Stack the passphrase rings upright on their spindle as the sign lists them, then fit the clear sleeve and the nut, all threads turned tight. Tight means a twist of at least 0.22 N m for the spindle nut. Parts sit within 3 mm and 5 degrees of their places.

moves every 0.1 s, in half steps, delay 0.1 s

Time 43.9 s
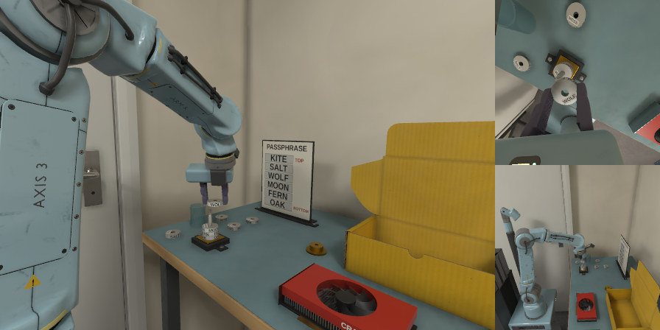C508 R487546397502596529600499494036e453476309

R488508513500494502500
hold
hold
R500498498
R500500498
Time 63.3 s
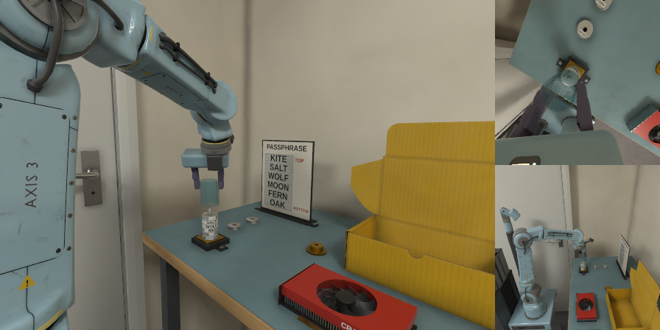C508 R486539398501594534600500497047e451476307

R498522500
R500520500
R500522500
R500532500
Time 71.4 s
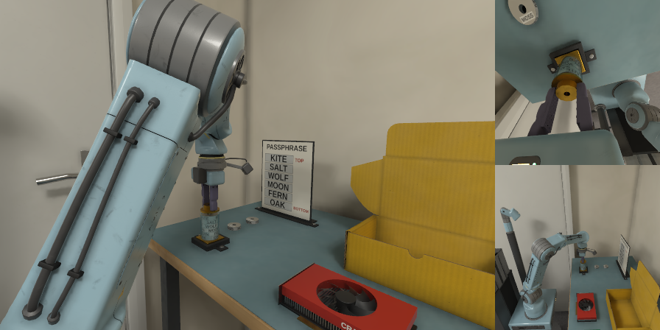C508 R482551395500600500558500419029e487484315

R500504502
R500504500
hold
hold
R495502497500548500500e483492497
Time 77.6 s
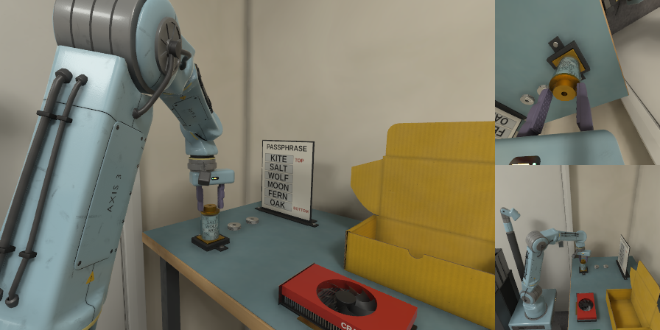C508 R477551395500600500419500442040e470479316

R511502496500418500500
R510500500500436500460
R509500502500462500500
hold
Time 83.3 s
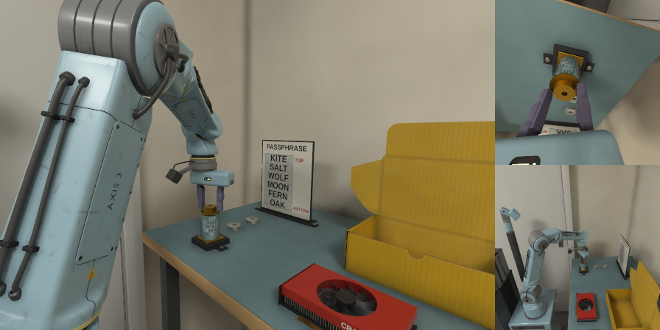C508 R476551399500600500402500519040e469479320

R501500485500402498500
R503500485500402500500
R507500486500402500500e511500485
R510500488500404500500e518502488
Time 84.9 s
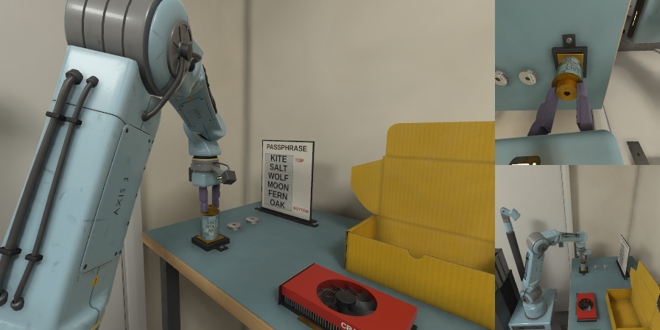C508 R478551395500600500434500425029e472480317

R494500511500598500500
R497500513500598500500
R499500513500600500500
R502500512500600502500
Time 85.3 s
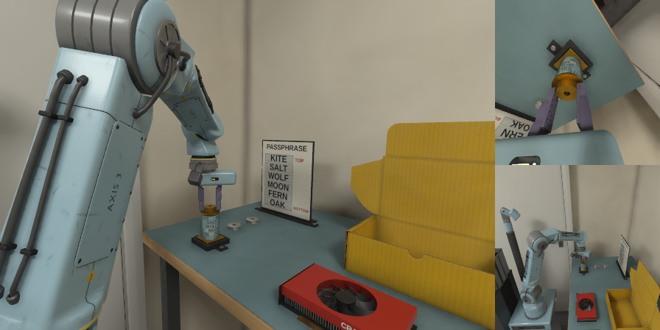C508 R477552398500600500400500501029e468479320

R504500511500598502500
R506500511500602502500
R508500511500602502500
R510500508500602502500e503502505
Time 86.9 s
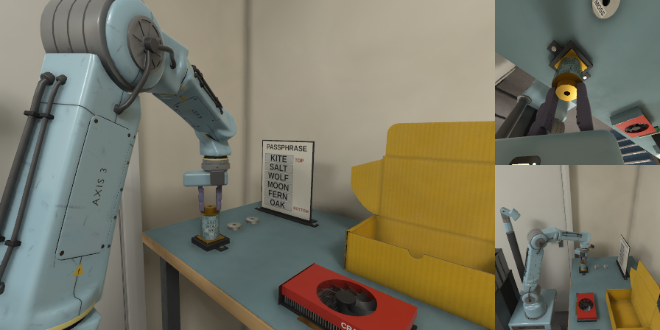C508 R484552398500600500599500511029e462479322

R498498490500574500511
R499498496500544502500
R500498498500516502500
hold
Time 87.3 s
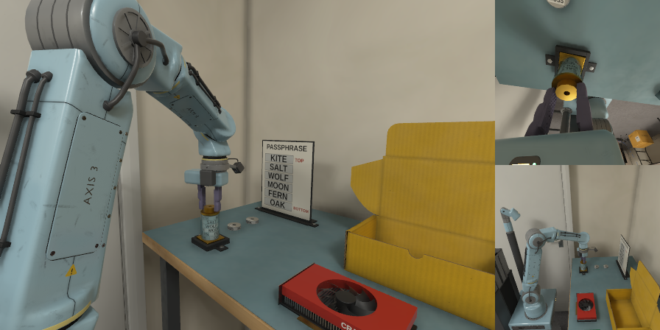C508 R484552397500600500590500457040e460478321

hold
hold
hold
R503500505500458498500
R508500511500416498500
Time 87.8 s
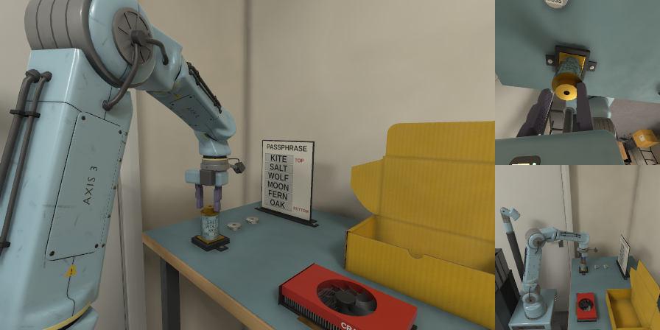C508 R484552397500600500592500460040e460478321

R507500513500402500500e520506508
R501500514500400500500e522506508
R497500515500398498500
R493500516500398498500
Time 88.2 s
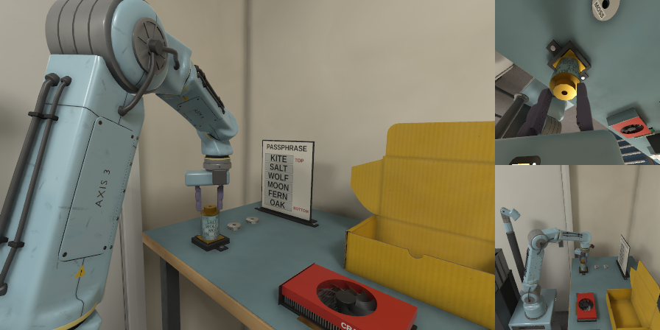C508 R485552399500600500594500534040e464479322

R489502515500396500500
R488502511500392500500
R485500507502392498500
R485500505502392498500
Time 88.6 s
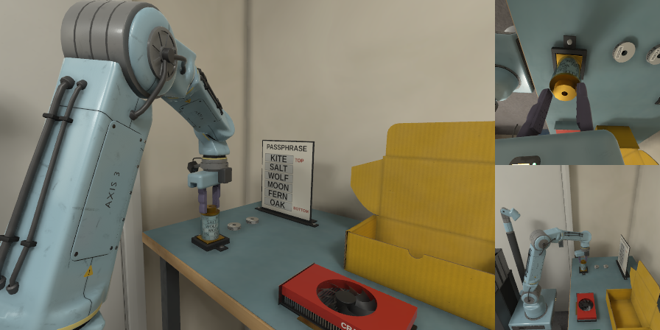C508 R482552402500600500541500591040e466480324

R484500501500396498500
R483500497498396498500e511500496
R485500495500396498500
R488500492500400500500
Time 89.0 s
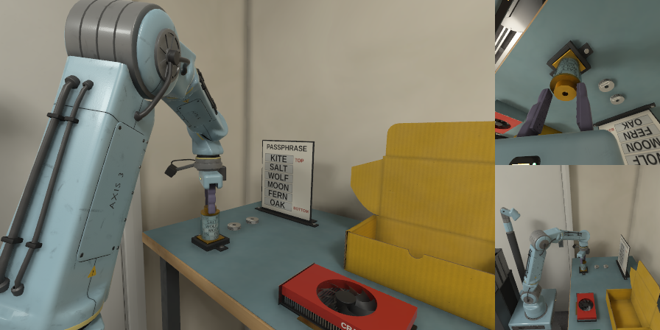C508 R479552402500600500454500589040e468480323

R486500491500400500500
R489502488500400498500
R493500487500402498500
R495500487500402500500e507500484
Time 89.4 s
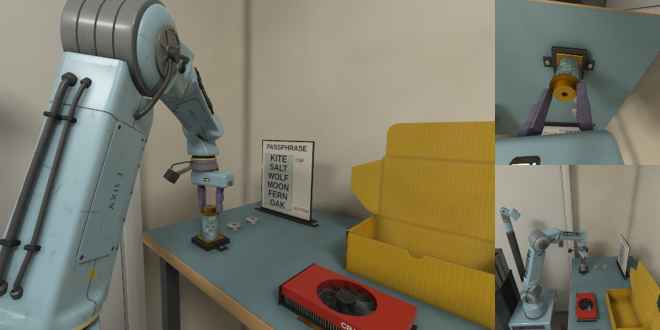C508 R476552400500600500405500533040e468479321

R499500484500402500500e509500484
R501500484500404498500
R503500485500402498500
R507500486500404500500
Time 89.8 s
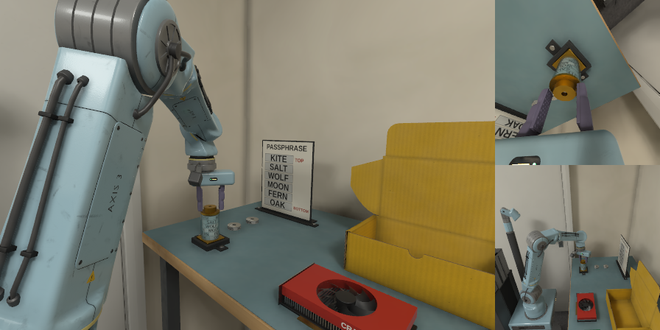C508 R476552397500600500405500468040e469479318

R510500488500402500500
R510500490500402500500e522502489
R513502491500400500500e532506489
R517502494500398500500e537508490
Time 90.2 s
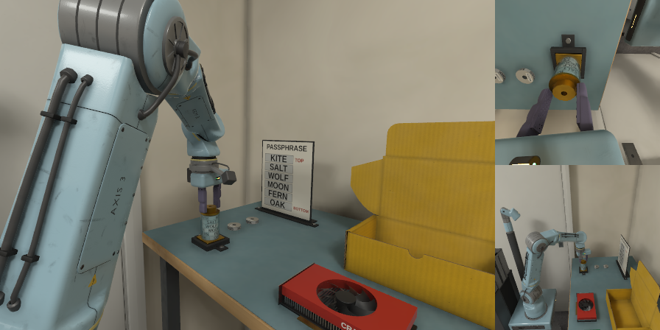C508 R479552394500600500462500408040e474480315

R516500499500396500500e542512493
R515500501500408500500e544514497
R509500504500436500500e535512503
R504500507500464500500e522508506
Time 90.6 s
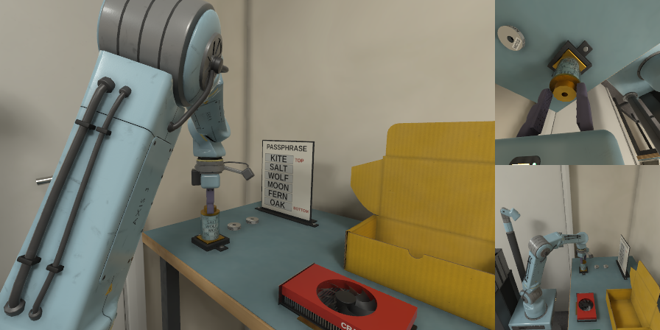C508 R481552394500600500522500403040e481482314

R501500504500484500500e511504504
hold
hold
R500500500500502500460
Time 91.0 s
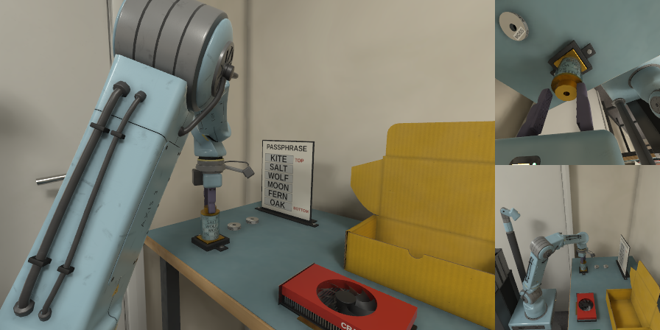C508 R482552395500600500533500406040e484483315

hold
hold
hold
hold
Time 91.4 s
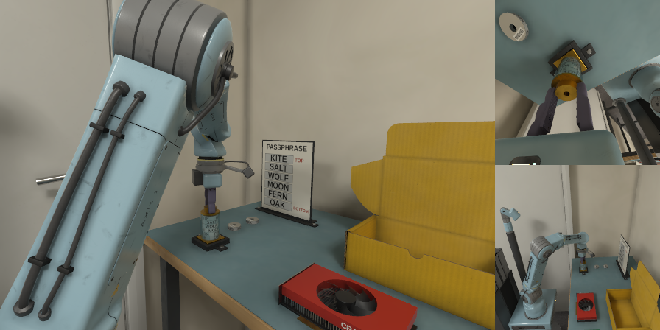C508 R482552395500600500533500405029e484483315

hold
R500500500500504500500
R494500499500540500500
R489500498500582500500
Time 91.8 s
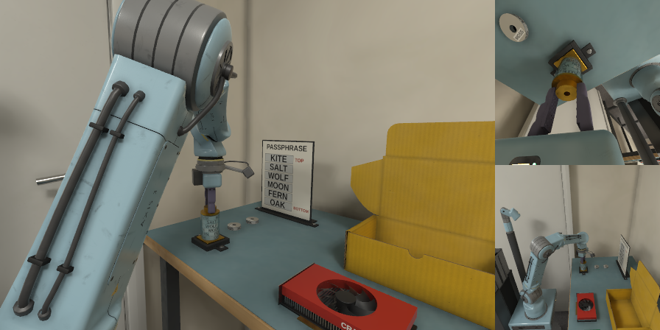C508 R481552395500600500527500404029e483483315

R488500500500600500500
R486500503500602500500
R489500504500602500500
R489500508500600500500
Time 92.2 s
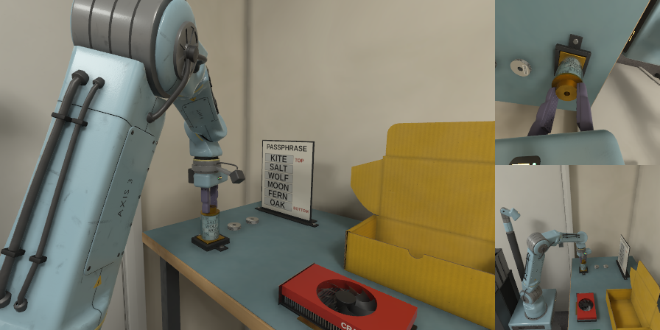C508 R479552395500600500447500415029e472480316

R490500510500602500500
R492500510502602500500
R494500511502602502500
R499500513500602502500
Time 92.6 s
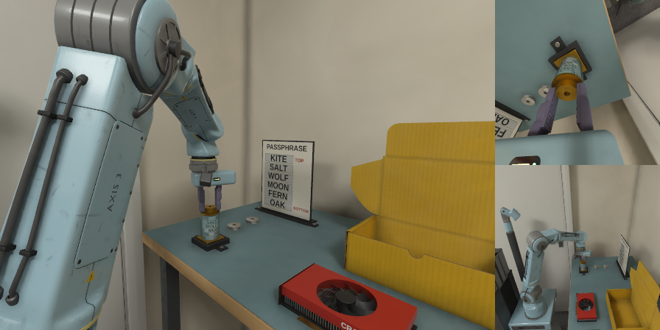C508 R477552397500600500402500478029e468479319

R500498512500600502500
R502498512500602502500e502504510
R504498511500602502500
R506498511500600502500
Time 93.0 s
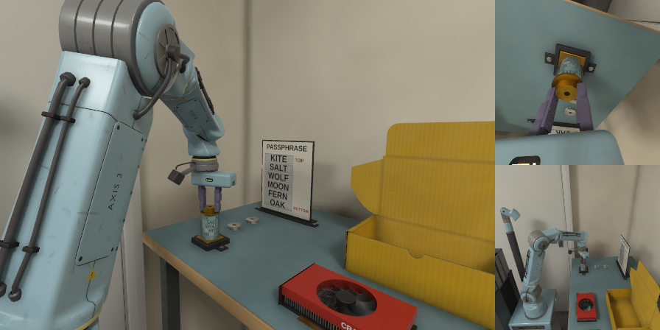C508 R478552400500600500415500553029e468480321

R508498511500600502500
R510498508500602502500
R511498506500604502500
R513498503500606502500
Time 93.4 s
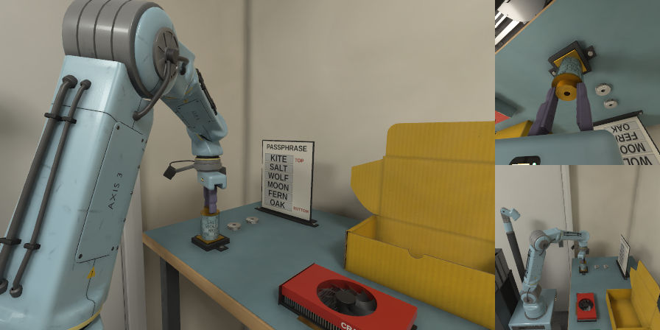C508 R480552402500600499477501597029e467480323

R513498501502604502500
R514498497502606502500
R513498495502608502500
R511498494502606502500
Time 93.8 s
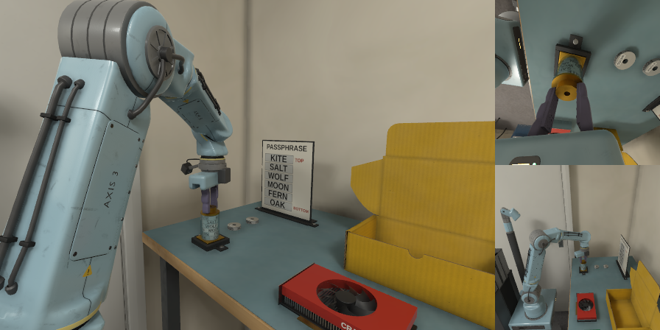C508 R483552401500600499554501584029e465480324

R509498492502606502500
R506498491502602502500
R506498489502602502500
R503498487500602502500
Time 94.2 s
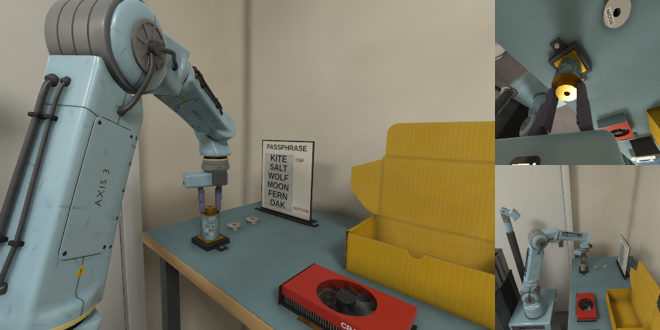C508 R484552399500600500598500521029e462479323

R500498488500602502500
R498498490500584502500
R499498494500556502511
R499498496500530502500
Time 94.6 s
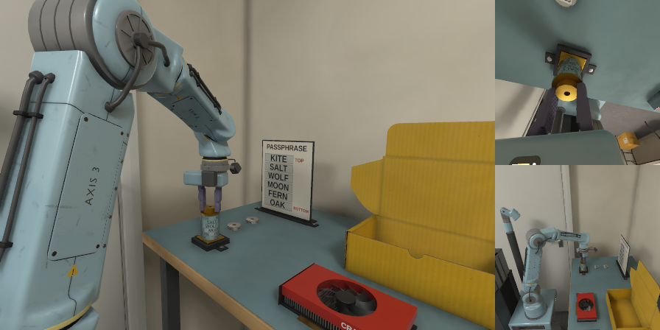C508 R484552397500600500592500461032e460478321

hold
R498500500
hold
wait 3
R498500500
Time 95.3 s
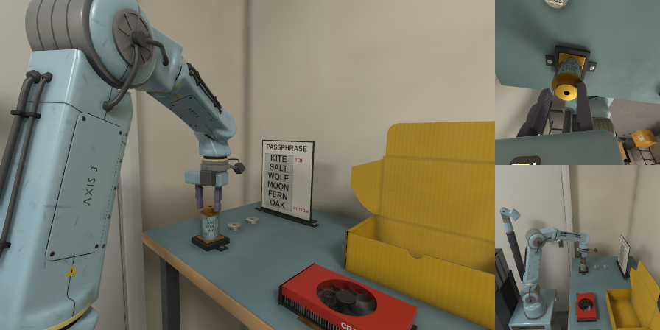C508 R484552396500600500590500457040e460478321

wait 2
R503500505500460500500
R506500511500418498500e517502505
R507500513502402498500
R501500514500400500500
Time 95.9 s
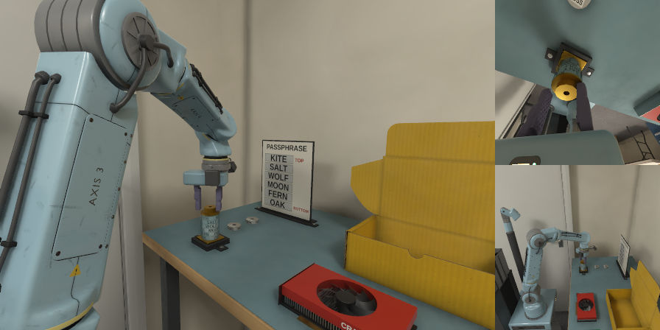C508 R485552398500600500600500496040e462479322

R495500515500398500500
R493502516500394498500
R490500512500394498500
R488500511500394498500
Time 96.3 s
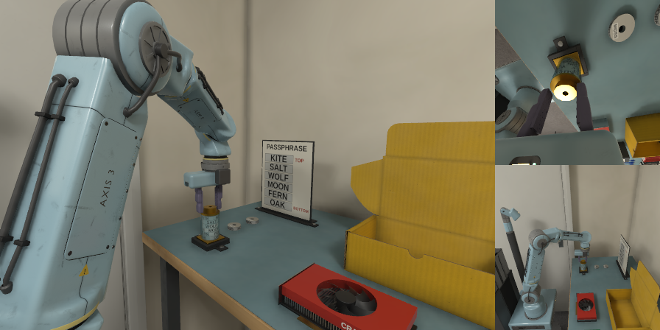C508 R483552401500600500567500574040e465480324

R487500507500394498500
R485500505500396500500e514504499
R482500504500394500500
R485500497500396498500
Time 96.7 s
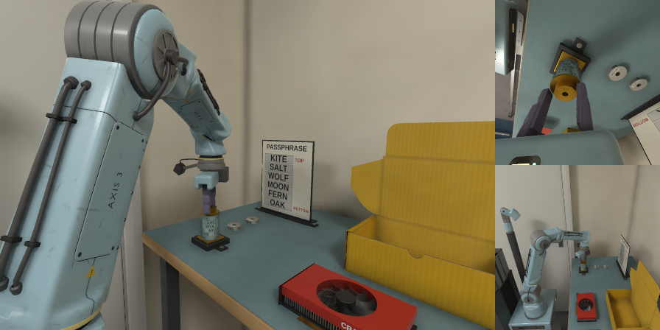C508 R480552403500600500492500600040e467480324

R483502495500396498500
R486500493500398500500
R488500490500398500500
R489500486500398498500e505498487
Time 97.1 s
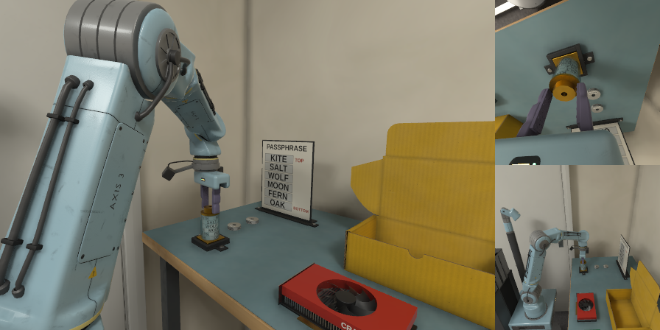C508 R477552401500600500424500565040e468480322

R493502485500402498500
R497500486500404500500
R497500486500404500500
R499500486500402500500
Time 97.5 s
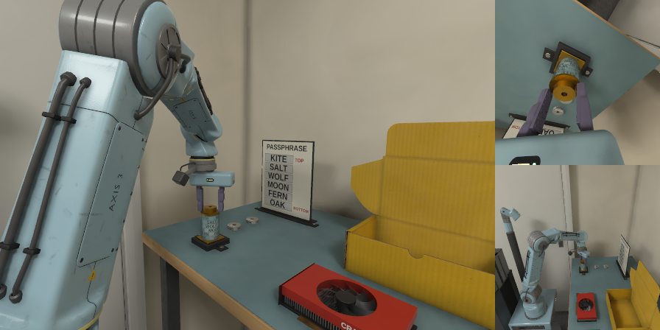C508 R476552398500600500400500505040e468480320

R503500485500402498500
R507500486500404498500e511498485
R509500486500402500500e520500486
R512502489500402500500e522502487
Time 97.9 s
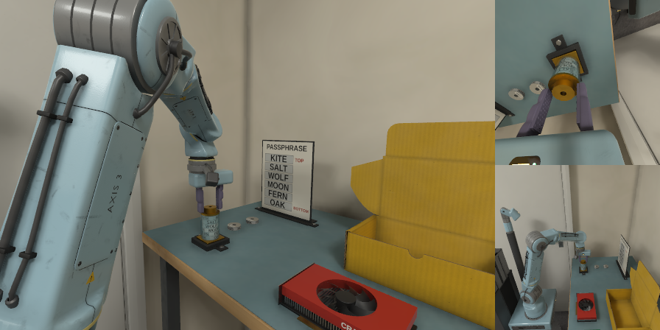C508 R477552395500600500424500435040e470479317

R513502493500400500500e524506489
R515500495500398500500e533508491
R516500497500396500500e542512493
R515500501500408500500e544514497
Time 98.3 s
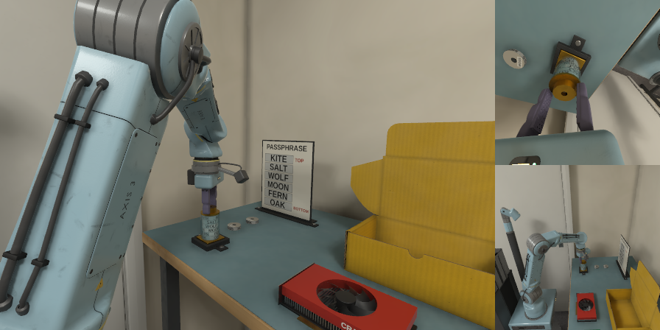C508 R480552394500600500501500400040e478481314

R509500506500436500500
R504500507500462500500
hold
hold
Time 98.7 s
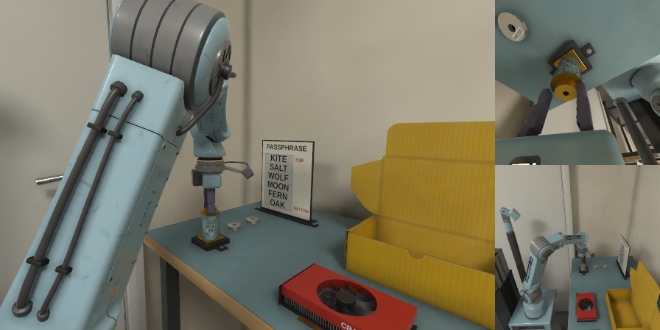C508 R482552394500600500533500406040e483483315

R498500502500500500460
hold
hold
hold
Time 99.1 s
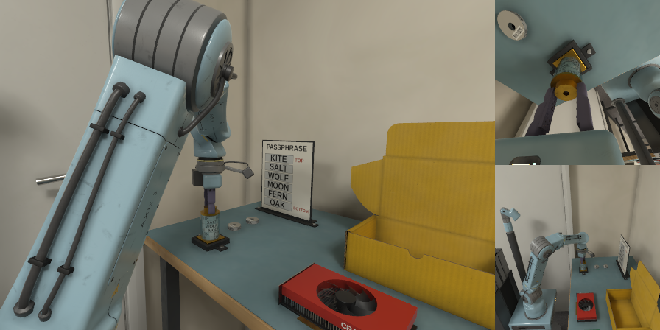C508 R481552394500600499534499406030e483483315

hold
hold
R498500502502506500500
R494500501502542500500
